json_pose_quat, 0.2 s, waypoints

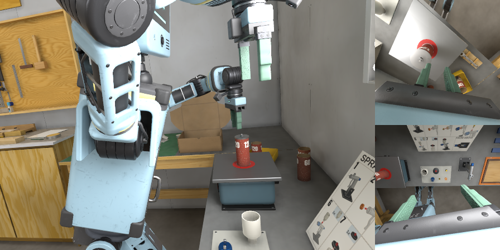R 357 -298 513, 0 0 -100, 0 -100 0, 110. L 422 159 294, 0 0 -100, -19 98 0, 33. Base. Camera 194 -794 531, 2 98 -21, 99 -5 -12
{"right": {"position": [0.357, -0.298, 0.513], "rotation": [0.001, -1.000, 0.000, -0.001], "gripper": 0.110}, "left": {"position": [0.422, 0.159, 0.294], "rotation": [0.002, 0.096, -0.995, 0.000], "gripper": 0.033}, "base": [0.000, 0.000, 0.000]}

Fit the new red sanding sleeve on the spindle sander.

{"right": {"position": [0.358, -0.299, 0.514]}, "left": {"position": [0.419, 0.177, 0.284], "rotation": [0.002, 0.278, -0.960, -0.002], "gripper": 0.035}}
